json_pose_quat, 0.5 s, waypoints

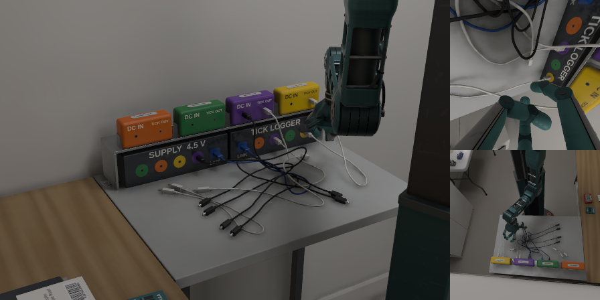R 311 -295 916, 41 -44 -80, 55 -58 60, 30, tips 0 30 107, 17 10 153, -17 10 152. Base. Camera -411 1004 1563, 57 -70 -43, -77 -63 0
{"arm": {"position": [0.311, -0.295, 0.916], "rotation": [0.294, 0.881, 0.351, 0.118], "gripper": 0.030, "thumb": [0.000, 0.030, 0.107], "index": [0.017, 0.010, 0.153], "middle": [-0.017, 0.010, 0.152]}, "base": [0.000, 0.000, 0.000]}

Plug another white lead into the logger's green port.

{"arm": {"position": [0.319, -0.298, 0.912], "rotation": [0.280, 0.909, 0.295, 0.089], "middle": [-0.017, 0.010, 0.153]}}
